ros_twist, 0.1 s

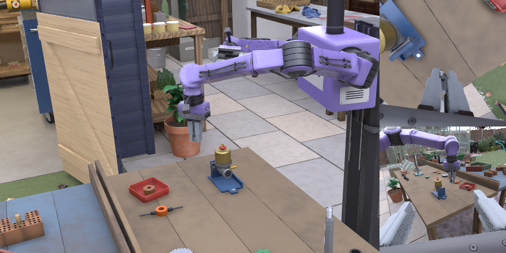R 397 -253 1060, 33 94 -7, 94 -32 11, 94. L 608 180 914, 0 0 -100, 82 -58 0, 12. Camera 822 1690 1543, -12 -93 -36, -99 15 -6

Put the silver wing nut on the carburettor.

right_twist: {linear: {x: 0.000, y: 0.000, z: 0.000}, angular: {x: 0.00, y: 0.00, z: 0.00}}
right_gripper: {position: 0.094}
left_twist: {linear: {x: -0.102, y: 0.142, z: 0.058}, angular: {x: 0.01, y: 0.00, z: 0.73}}
left_gripper: {position: 0.000}
